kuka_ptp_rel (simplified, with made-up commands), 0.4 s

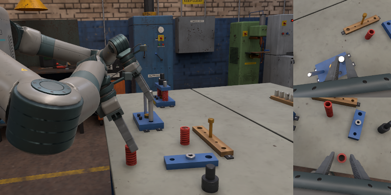R joints 61 52 -76 137 -132 92 79, 510 -229 70, 39 1 -92, 2 -100 0, 56. L joints 67 29 -69 115 -131 92 59, 645 69 137, 47 -14 -87, -29 -96 0, 20. Torso joints 750. Base. Camera 406 -967 398, 20 95 -24, 98 -22 -3

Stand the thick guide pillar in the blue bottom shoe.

R: PTP_REL {A1 -1.61, A2 -0.11, A3 -0.59, A4 -1.07, A5 -1.97, A6 -1.23, A7 -0.44}
L: PTP_REL {A1 -1.40, A2 0.16, A3 -0.74, A4 -0.68, A5 -1.55, A6 -1.43, A7 -0.39}
L: GRIP(0.0)
